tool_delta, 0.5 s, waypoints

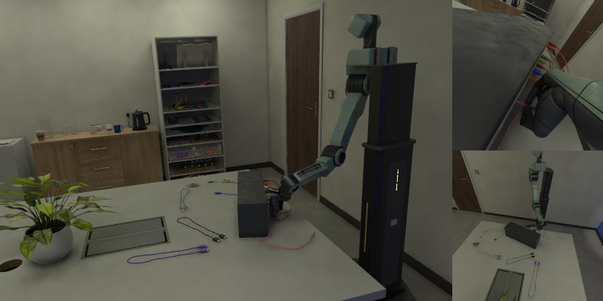R 192 785 1600, -22 97 -1, -1 1 100, 0, tips 22 43 129, 25 65 131, 8 54 75, -13 52 67. Base. Camera 1574, -1 26 97, 100 5 0

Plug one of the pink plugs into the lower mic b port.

R506499502500500502500t505527483i506474480m500500502r500500501 B500500500
